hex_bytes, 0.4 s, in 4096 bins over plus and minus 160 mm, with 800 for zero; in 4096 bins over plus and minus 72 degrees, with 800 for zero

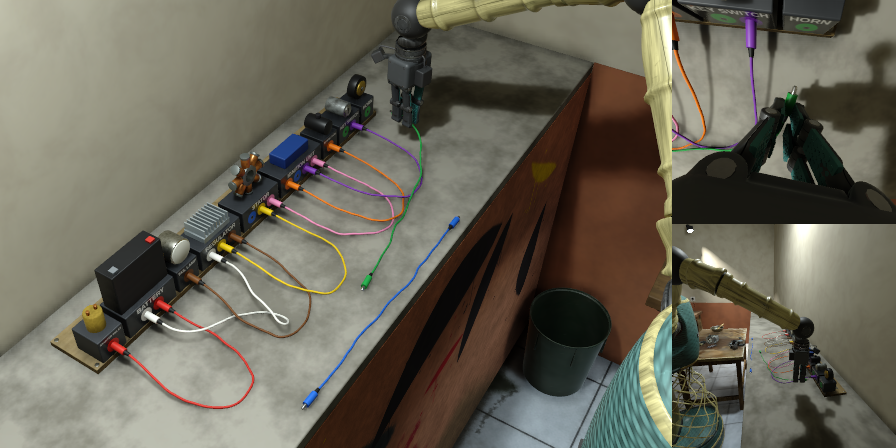R 153 958 1406, 0 100 0, 70 0 71, 10. Base. Camera 2053, 0 67 74, 100 0 0

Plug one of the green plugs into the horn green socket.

9B686493C8088056F6FEE800800800
